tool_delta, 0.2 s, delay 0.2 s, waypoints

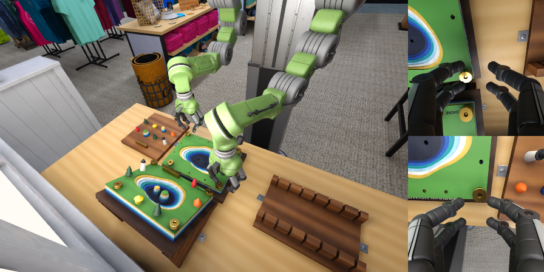R -110 530 591, 0 100 0, -90 0 44, 33, tips 18 -25 147, 18 25 147, -18 25 146, -18 -25 147. L 19 530 314, 0 100 1, 76 0 -65, 34, tips 19 25 146, 18 -25 147, -18 -25 147, -18 25 146. Base. Camera 622, -7 71 70, 100 10 0

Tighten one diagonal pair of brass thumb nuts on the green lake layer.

R504512501501500472500t500501500i500500500m500500500r500500500 L509483501500499600501t500500500i500500500m500499500r500500500 B500500500
